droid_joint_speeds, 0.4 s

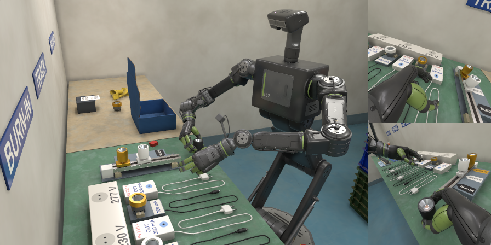R joints 20 48 -29 112 73 -50 33, 448 -125 53, -15 68 -71, 98 22 0, 37, tips 15 21 124, 23 73 125, 6 73 125, -10 40 60, -21 39 54. L joints 73 37 -83 87 -131 31 -84, 636 48 124, 16 -75 -64, -98 -21 0, 55, tips 15 -12 124, 24 -82 126, 7 -82 126, -10 -41 66, -21 -39 60. Torso joints 438. Base. Camera 1221 819 714, -54 -74 -40, -81 59 0

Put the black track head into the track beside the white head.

[-0.06, 0.02, 0.12, 0.41, -0.69, -0.14, 0.97, 0.77, 0.000, 0.002, -0.001, 0.000, 0.000, 0.000, 0.000, 0.000, 0.000, 0.000, 0.001, -0.003, 0.000, 0.001, -0.002, 0.00, 0.00, 0.00, 0.00, 0.00, 0.00, 0.00, 0.43, 0.000, 0.000, 0.000, 0.000, 0.000, 0.000, 0.000, 0.000, 0.000, 0.000, 0.000, 0.000, 0.000, 0.000, 0.000, 0.000, 0.000, 0.000, 0.000]
